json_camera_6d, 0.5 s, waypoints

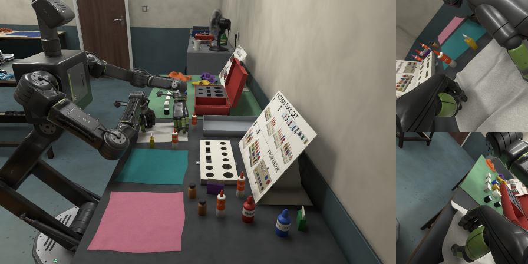R -266 -16 1395, 6 89 44, -1 -44 90, 41, tips 15 18 124, 21 75 125, 4 75 126, -12 75 122, -28 77 110. L -96 -9 1392, 7 90 44, 0 -44 90, 0, tips 14 -67 108, 20 -55 123, 5 -41 111, -13 -75 122, -28 -77 109. Base. Camera 620, 2 -90 -44
{"right": {"position": [-0.266, -0.016, 1.395], "rotation": [-0.998, 0.054, 0.021, -0.005, -0.443, 0.896], "gripper": 0.041, "thumb": [0.015, 0.018, 0.124], "index": [0.021, 0.075, 0.125], "middle": [0.004, 0.075, 0.126], "ring": [-0.012, 0.075, 0.122], "little": [-0.028, 0.077, 0.110]}, "left": {"position": [-0.096, -0.009, 1.392], "rotation": [-0.997, 0.063, 0.035, 0.004, -0.438, 0.899], "gripper": 0.000, "thumb": [0.014, -0.067, 0.108], "index": [0.020, -0.055, 0.123], "middle": [0.005, -0.041, 0.111], "ring": [-0.013, -0.075, 0.122], "little": [-0.028, -0.077, 0.109]}, "base": [0.000, 0.000, 0.000]}

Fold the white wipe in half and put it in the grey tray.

{"right": {"position": [-0.267, -0.014, 1.396], "rotation": [-0.998, 0.053, 0.020, -0.005, -0.442, 0.897], "gripper": 0.047, "thumb": [0.015, 0.016, 0.124], "index": [0.022, 0.080, 0.126], "middle": [0.004, 0.074, 0.126], "ring": [-0.012, 0.075, 0.122], "little": [-0.028, 0.077, 0.110]}, "left": {"position": [-0.096, -0.005, 1.392], "rotation": [-0.997, 0.063, 0.035, 0.004, -0.438, 0.899], "gripper": 0.046, "thumb": [0.014, -0.025, 0.124], "index": [0.012, -0.105, 0.121], "middle": [0.003, -0.068, 0.124], "ring": [-0.013, -0.075, 0.122], "little": [-0.028, -0.077, 0.109]}, "base": [0.000, 0.000, 0.000]}
